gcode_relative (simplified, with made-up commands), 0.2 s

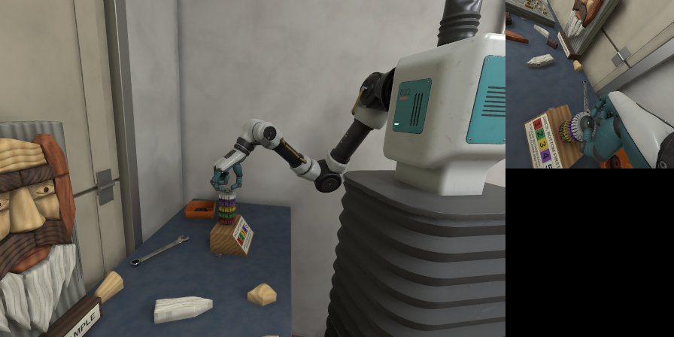R 444 -287 1018, 0 -2 -100, 95 33 -1, 13, tips 17 28 106, 18 67 108, 6 44 74, -10 40 65, -21 40 58. Base. Camera 494 480 1275, -17 -96 -23, -99 16 4

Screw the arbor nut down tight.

G91 G1 X0.5 Y0.3 Z0.2 A-0.5 B0.0 C20.7 S12.3
